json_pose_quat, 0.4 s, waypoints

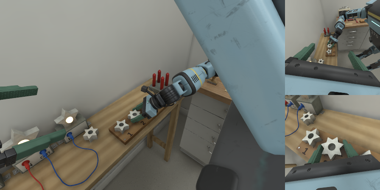R 550 -122 41, 64 42 -64, 54 -84 0, 65. L 490 210 370, -1 -92 -40, -93 16 -34, 110. Base. Camera 218 255 566, 47 -63 -62, -81 -59 -1
{"right": {"position": [0.550, -0.122, 0.041], "rotation": [0.120, -0.869, -0.255, -0.405], "gripper": 0.065}, "left": {"position": [0.490, 0.210, 0.370], "rotation": [0.311, 0.467, -0.693, 0.452], "gripper": 0.110}, "base": [0.000, 0.000, 0.000]}

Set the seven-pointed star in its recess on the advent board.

{"right": {"position": [0.550, -0.122, 0.040], "rotation": [0.120, -0.869, -0.256, -0.406], "gripper": 0.075}}
